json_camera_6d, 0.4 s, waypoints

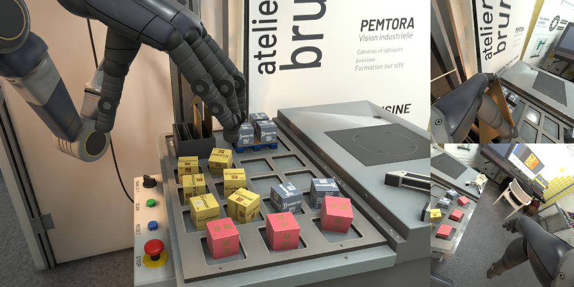R -45 -22 309, 2 90 44, 100 0 -5, 96, tips 15 -12 123, 21 106 124, 4 106 125, -13 107 122, -28 104 102. L 13 -183 874, 65 76 3, -45 41 -79, 96, tips 15 16 120, 21 -115 119, 4 -112 121, -13 -113 118, -28 -107 101. Base. Camera 1157, -2 -90 -44
{"right": {"position": [-0.045, -0.022, 0.309], "rotation": [0.042, -0.443, 0.895, 0.999, -0.001, -0.047], "gripper": 0.096, "thumb": [0.015, -0.012, 0.123], "index": [0.021, 0.106, 0.124], "middle": [0.004, 0.106, 0.125], "ring": [-0.013, 0.107, 0.122], "little": [-0.028, 0.104, 0.102]}, "left": {"position": [0.013, -0.183, 0.874], "rotation": [0.614, -0.501, -0.610, -0.453, 0.410, -0.792], "gripper": 0.096, "thumb": [0.015, 0.016, 0.120], "index": [0.021, -0.115, 0.119], "middle": [0.004, -0.112, 0.121], "ring": [-0.013, -0.113, 0.118], "little": [-0.028, -0.107, 0.101]}, "base": [0.000, 0.000, 0.000]}

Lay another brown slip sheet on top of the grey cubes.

{"right": {"position": [-0.045, -0.022, 0.309], "rotation": [0.042, -0.443, 0.895, 0.999, -0.001, -0.047], "gripper": 0.096, "thumb": [0.015, -0.012, 0.123], "index": [0.021, 0.106, 0.124], "middle": [0.004, 0.106, 0.125], "ring": [-0.013, 0.107, 0.122], "little": [-0.028, 0.104, 0.102]}, "left": {"position": [0.064, -0.165, 0.880], "rotation": [0.600, -0.155, -0.785, -0.718, 0.327, -0.614], "gripper": 0.096, "thumb": [0.014, 0.012, 0.121], "index": [0.021, -0.106, 0.123], "middle": [0.004, -0.111, 0.121], "ring": [-0.013, -0.111, 0.119], "little": [-0.028, -0.107, 0.101]}, "base": [0.000, 0.000, 0.000]}
